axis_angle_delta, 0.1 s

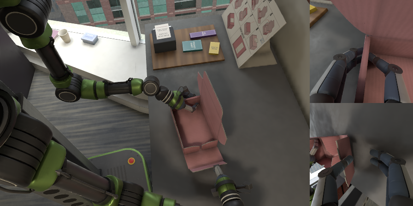R 539 -248 853, 6 55 -83, 1 -83 -55, 40, tips 0 -28 146, 12 28 147, -12 28 147. L 567 121 829, 78 15 -60, 10 -99 -11, 4, tips 0 21 144, 12 0 146, -12 1 145. Base. Camera 358 -465 1789, 2 55 -84, 97 -22 -11

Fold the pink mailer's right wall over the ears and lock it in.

right position: 0.0 2.9 0.0; rotation: 0.98 0.08 0.18 5.5; gripper: 4.0; thumb: 0.0 0.0 0.0; index: 0.0 0.0 0.0; middle: 0.0 0.0 0.0
left position: 0.0 -0.1 -1.0; rotation: 0.14 -0.98 -0.14 3.2; gripper: 0.0; thumb: 0.0 -2.0 -0.8; index: 0.0 1.5 -0.8; middle: 0.0 1.3 -0.7
base: 0.0 0.0 0.0
